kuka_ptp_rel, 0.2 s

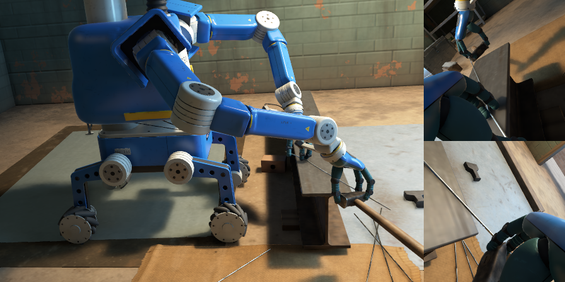R joints 37 70 -55 93 65 -39 6, 587 -342 213, 0 -12 -99, 89 46 -6, 58, tips 15 11 125, 25 79 125, 0 89 126. L joints 79 44 -111 103 36 -7 55, 475 -18 209, -5 -17 -98, -41 90 -14, 54, tips 29 -14 125, 21 -84 125, 1 -81 123. Torso joints 22. Base. Camera 379 -1467 784, -12 94 -33, 99 10 -8

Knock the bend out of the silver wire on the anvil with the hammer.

R: GRIP(43.4)
L: PTP_REL {A1 -1.18, A2 0.57, A3 0.91, A4 -0.19, A5 -0.72, A6 0.50, A7 -0.54}
L: GRIP(74.3)
L: SET_thumb({thumb_x -4.8, thumb_y 1.8, thumb_z -1.6})
L: SET_middle({middle_x 1.3, middle_y -0.1, middle_z 0.1})
